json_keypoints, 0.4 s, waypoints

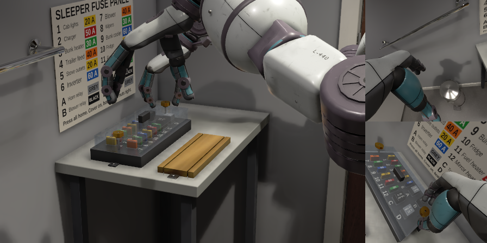R 672 -599 908, 0 1 -100, 99 11 1, 46, tips 22 24 153, 34 91 155, 9 91 154. L 681 4 1100, 0 0 -100, -100 0 0, 119, tips 21 13 152, 30 -130 154, 6 -130 154. Base. Camera 625 1117 1408, 0 -95 -31, -100 1 -1
{"right": {"points": [671.6, -600.0, 1028.2, 639.2, -602.8, 908.0, 705.0, -595.7, 908.3], "thumb": [21.6, 24.3, 153.3], "index": [33.8, 91.0, 155.0], "middle": [9.0, 90.8, 154.2]}, "left": {"points": [680.5, 4.5, 1220.3, 611.1, 4.5, 1100.3, 750.1, 4.5, 1100.4], "thumb": [21.4, 13.5, 151.9], "index": [30.0, -129.6, 153.6], "middle": [5.8, -130.1, 154.5]}, "base": [0.0, 0.0, 0.000]}

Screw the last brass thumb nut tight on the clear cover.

{"right": {"points": [695.8, -579.4, 1028.2, 667.9, -582.2, 908.2, 723.8, -576.4, 908.2], "thumb": [21.8, 24.2, 153.4], "index": [34.2, 91.4, 155.0], "middle": [8.9, 90.2, 154.1]}, "left": {"points": [681.1, 4.6, 1220.0, 611.6, 4.6, 1099.9, 750.6, 4.6, 1100.0]}, "base": [-0.1, -0.1, 0.000]}
